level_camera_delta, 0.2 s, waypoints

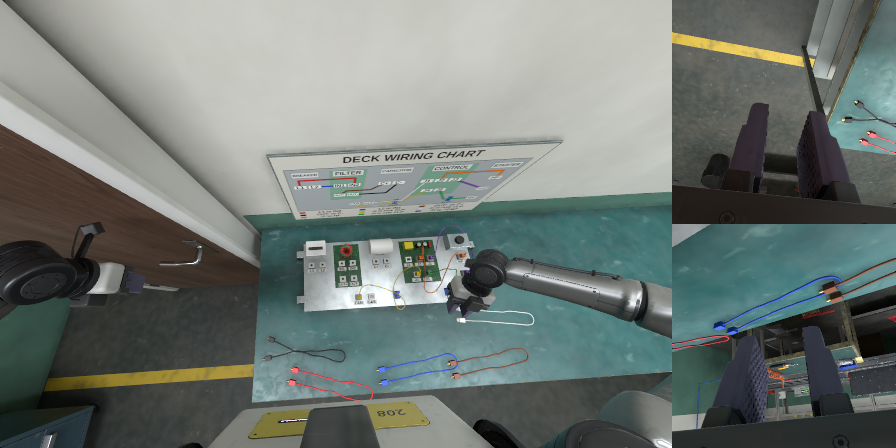R 352 695 8, -13 84 -52, 97 0 -23, 28. L -458 513 55, 0 100 0, 100 0 7, 24. Base. Head -4 69. Camera 851, 0 93 36, 100 0 0

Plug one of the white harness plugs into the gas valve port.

R532503492490533504500 L500500500 B500500500
